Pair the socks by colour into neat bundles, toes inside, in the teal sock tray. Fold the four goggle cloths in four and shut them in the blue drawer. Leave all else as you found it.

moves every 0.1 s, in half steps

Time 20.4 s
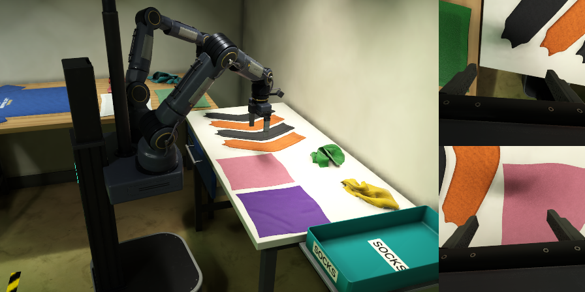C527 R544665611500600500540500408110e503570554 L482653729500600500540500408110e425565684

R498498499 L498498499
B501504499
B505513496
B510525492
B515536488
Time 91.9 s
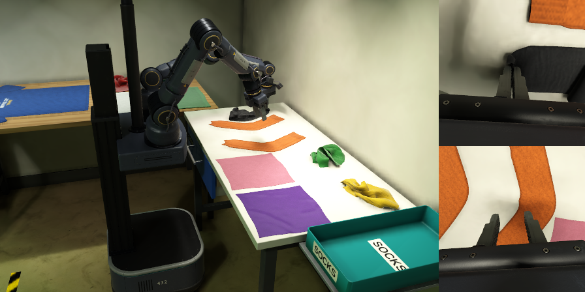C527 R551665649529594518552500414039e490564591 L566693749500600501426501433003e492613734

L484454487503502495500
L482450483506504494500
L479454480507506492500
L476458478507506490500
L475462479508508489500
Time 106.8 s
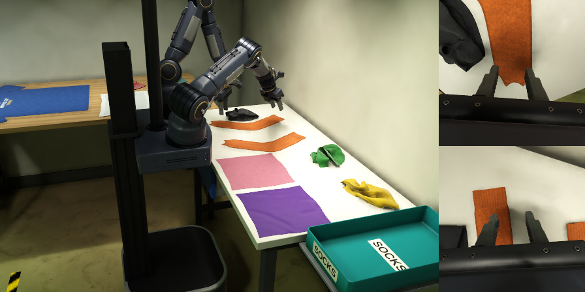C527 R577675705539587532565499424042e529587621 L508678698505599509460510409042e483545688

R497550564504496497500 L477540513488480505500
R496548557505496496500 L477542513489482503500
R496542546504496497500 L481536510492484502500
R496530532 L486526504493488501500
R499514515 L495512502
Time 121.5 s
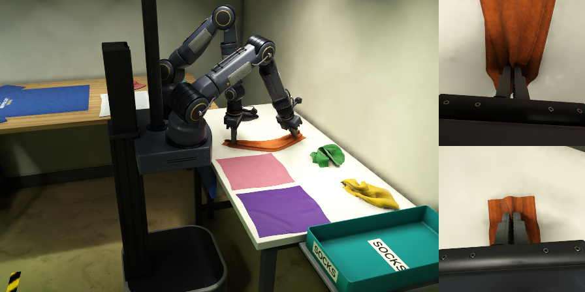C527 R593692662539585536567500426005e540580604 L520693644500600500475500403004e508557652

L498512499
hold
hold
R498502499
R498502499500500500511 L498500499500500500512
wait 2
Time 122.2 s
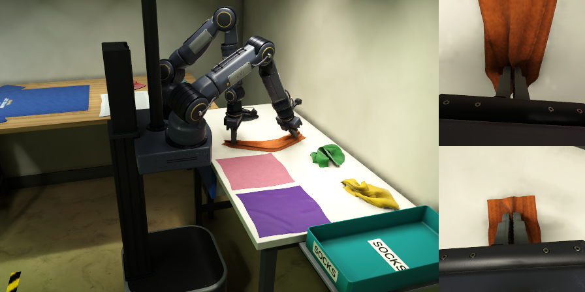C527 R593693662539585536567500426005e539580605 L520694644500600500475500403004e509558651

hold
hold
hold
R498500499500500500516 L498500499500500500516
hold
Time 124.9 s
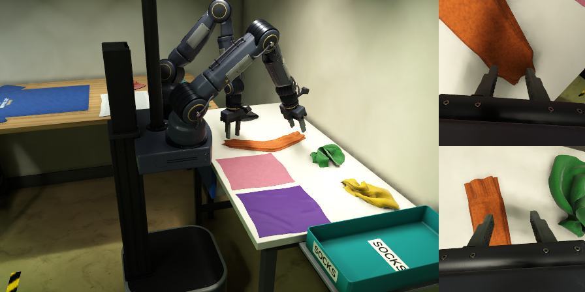C527 R591674639535590525558500419063e539563582 L518686644500600500419500441044e504553662

R496486452496508507500e506492455 L496500500501534498500
R495482447496508507503 L496500500500534500500
R491482445496508507500 L497500501500534500500
R489482441496508507503 L497500501500534500500
R488482439496508507500 L496500500500532500500
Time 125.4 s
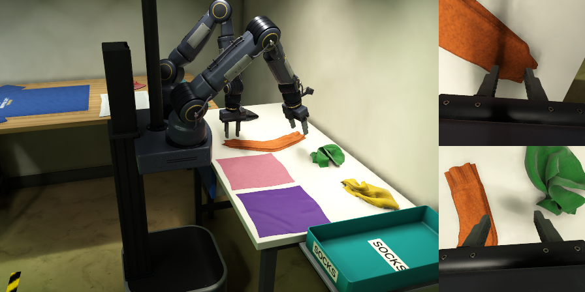C527 R589669624530593519552501414069e538559570 L518687645500600500405500470040e504553664

R487484436496508507503 L496500500500532500500
R483484431496510507500 L496502500500534500500
R480484428493510508503 L496502500500534500497
R480484423495510509500 L496504500500534500500
R479486421495510509504 L495504502500532500500
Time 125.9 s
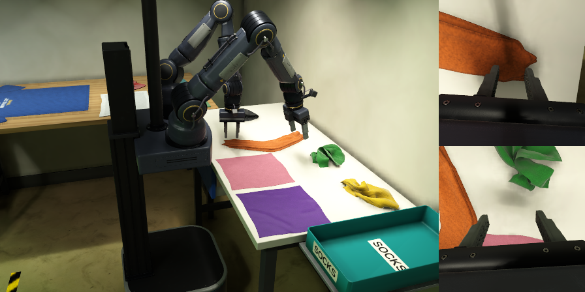C527 R585665603525596513544501410079e533554557 L517688645500600500400500502040e505555667

R475486416495510509500 L495504502500532500500
R472488417495510509500 L496506500498530499500
R479490434496508507500 L496506500498524499500
R486494451497506505500 L497504501500516500500
R491498475 L499502502500508500500
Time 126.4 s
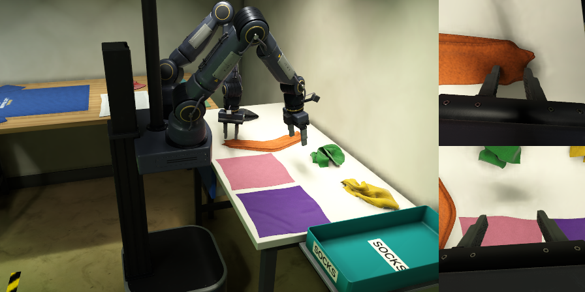C527 R580663585519598508537500407079e526550546 L517689645500600500403500525037e507556669

R495498493
hold
L498498499
hold
hold
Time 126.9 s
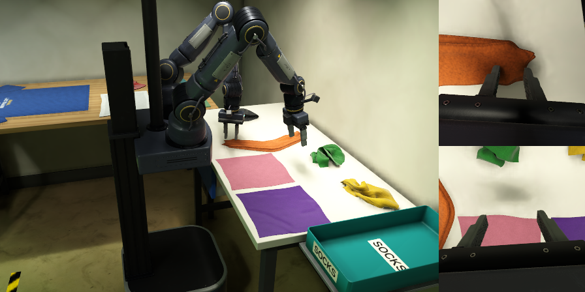C527 R580663585519598508537500407079e525549546 L517689645500600500403500525037e507556669

L496500503
hold
hold
hold
L494502499499500493500
L488508498499500490500
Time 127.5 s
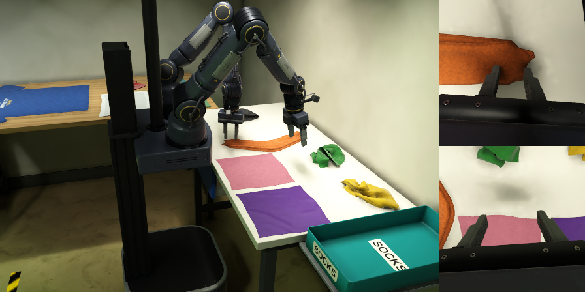C527 R580663585519598508537500407079e525549546 L516689645502600499403502525037e506556666

L484512496497500489500
L480518498496500491500e479510316
L488514498498500492500e471528318
L499512502499500493500
L501512503
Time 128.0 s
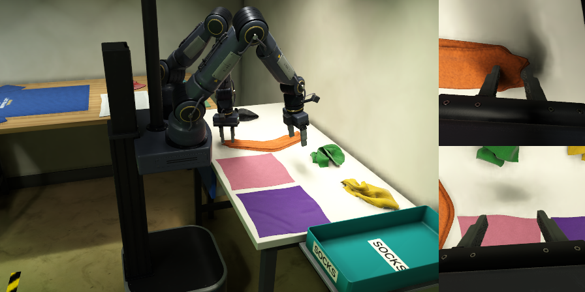C527 R580663585519598508537500407079e525550546 L513693644509600497404510525037e502559628

L501512503501500498500
hold
L497504501
hold
hold
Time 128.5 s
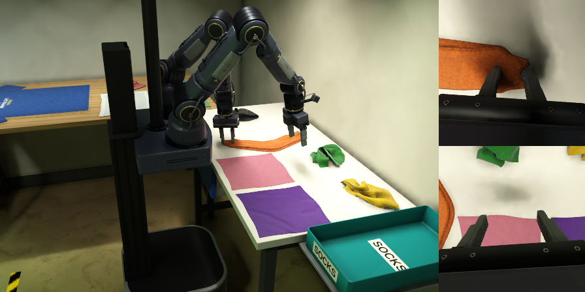C527 R580663585519598508537500407079e526550546 L514695644510599497404511525036e502561625

L500504500500500500495
L503504499500500500489
L505504498
L507504499501500498487
L505502498
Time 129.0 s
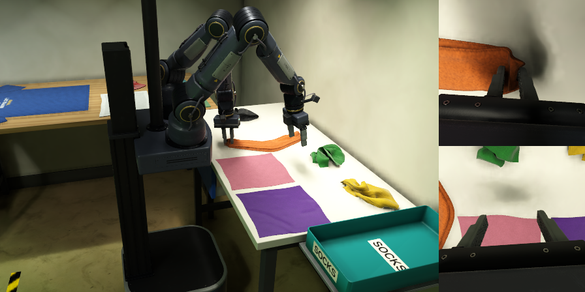C527 R580663585519598508537500407079e526550546 L515695644510599497404510525021e503561627

L505502498500500500494
L505502498
L504502500500500500495
L504502500
L503502499500500500496
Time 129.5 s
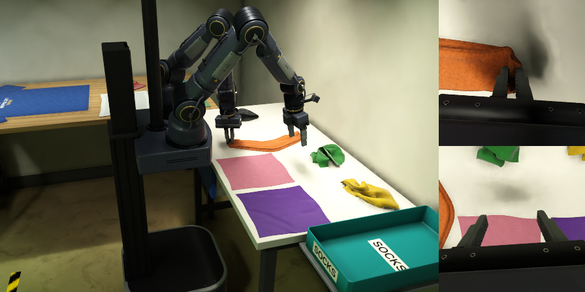C527 R580663585519598508537500407079e526550546 L516695644510599498404510525011e503560629

L505502498
hold
hold
L500502500
L500502500500500500490
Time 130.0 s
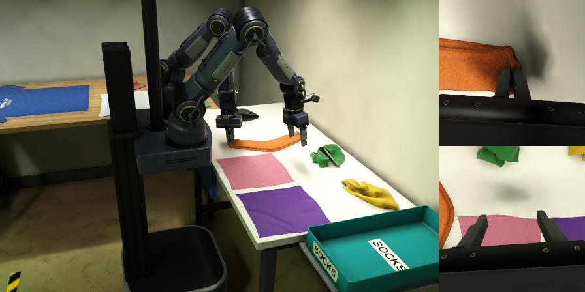C527 R580663585519598508537500407079e525550546 L517695643510599498404510525006e504560631

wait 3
L500504500
hold
hold
L496504500499500502500
L486502497500500509500e523490583
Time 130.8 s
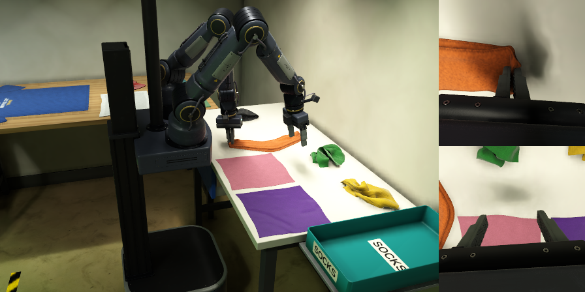C527 R580663585519598508537500407079e526550546 L516695643509600498404509525005e504559631

L499488497e532482672
L517474502502498505500e524494711
L513464505504496509500e503506670
L513460500504496514500
L511462497504496518500
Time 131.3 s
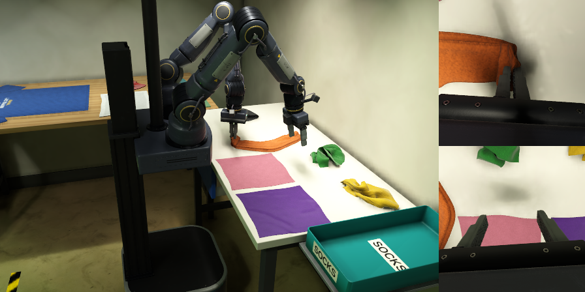C527 R580663585519598508537500407079e525549546 L519688643500600500403500523004e507558673

L516464495504496518500
L519466494503494515500
L523470495503494515500
L525474495503494515500
L528476495502494513500
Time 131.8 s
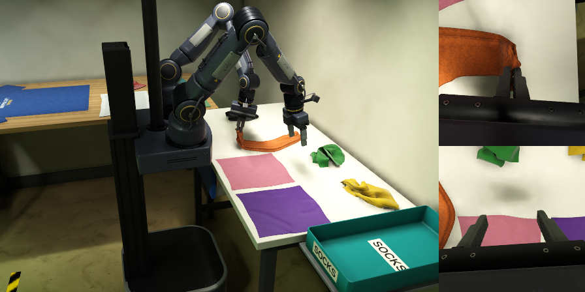C527 R580663585519598508537500407079e525549546 L525679642484599503403484518004e507560681

L531478494501494512500
L528482495501494510500
L520486497501494507500
L510492499501498503500
hold
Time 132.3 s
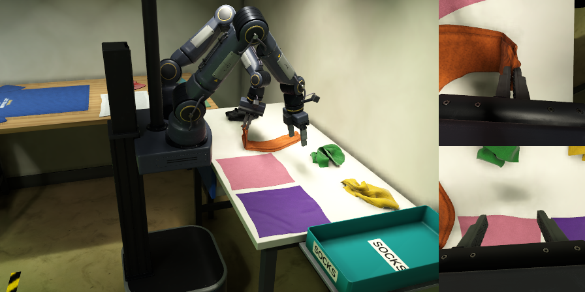C527 R580663585519598508537500407079e525549546 L532674641476597503404476513004e509563682

hold
hold
hold
L507500499500496504500
L517500498501494507500
L527500496501494512500
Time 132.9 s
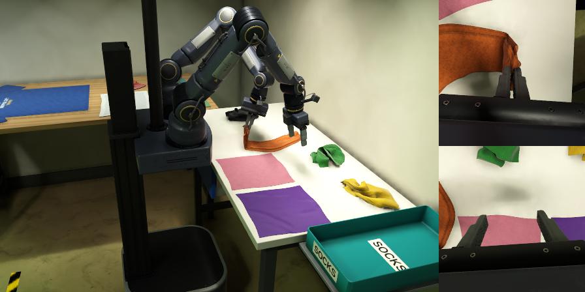C527 R580663585519598508537500407079e525549546 L535675640472596502404472511004e511565681

L532500495501492514500
L537502495503490515500
L539504496501490514500
L539504496501492514500
L536504497501492514500
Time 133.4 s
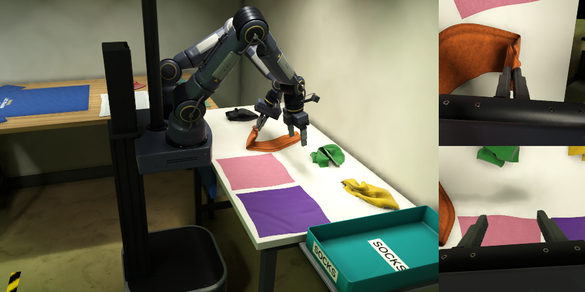C527 R580663585519598508537500407079e525549546 L546675639458591501409458502004e519575678

L538508498500490513500
L537510499501492512500
L534516500501492512500
L530522500501492512500
L529528502500494509500
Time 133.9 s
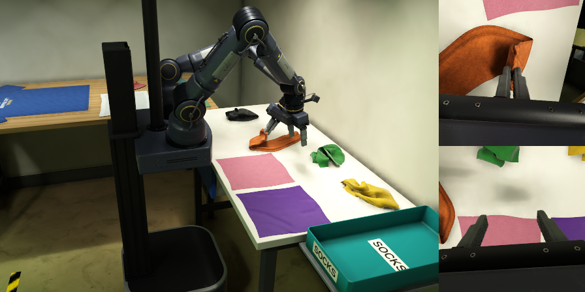C527 R580663585519598508537500407079e525549546 L556680639448585497415448495004e526589673

L527532501499496506500
L522534501499496506500
L520534502501496507500
L514528503500496504500
L508520502
